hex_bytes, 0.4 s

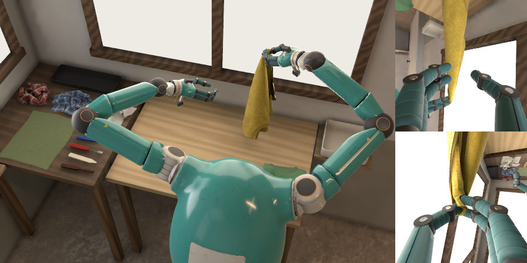R 243 1128 1385, -56 41 72, -70 24 -67, 0, tips 0 -5 142, 12 7 144, -12 6 144. L 23 1269 1342, 83 41 38, -41 -1 91, 32, tips 0 25 146, 12 -24 147, -12 -24 147. Base. Camera 2407, -2 75 66, 100 2 0

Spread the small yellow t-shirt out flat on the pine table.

8037D880D9958958BCFFF8008008008008008008008008008487A28E18077DA7F2BEA800800800800800800800800800800800800
